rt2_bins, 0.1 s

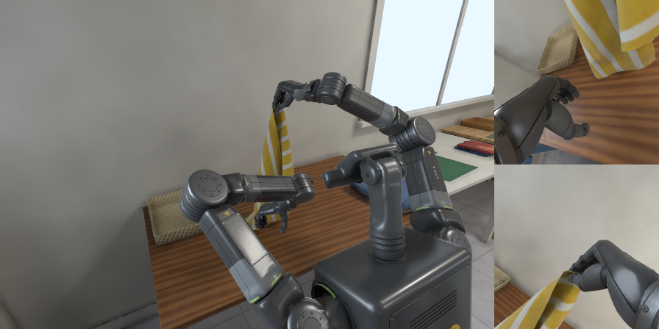R 605 -51 514, 66 14 -74, 72 15 67, 0, tips 16 37 125, 21 51 126, 4 49 127, -13 47 121, -28 49 109. L 457 55 129, 0 0 -100, -89 -45 0, 57, tips 15 -11 124, 21 -83 125, 4 -82 125, -12 -82 122, -28 -85 109. Base. Camera -160 429 701, 83 -38 -41, -44 -90 -5

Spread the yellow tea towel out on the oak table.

0 128 128 128 128 128 128 255 128 128 128 128 128 128 128 128 128 128 128 128 128 128 128 128 128 128 128 128 128 104 128 128 128 128 128 128 128 128 128 128 128 128 128 128 128 128 128 128
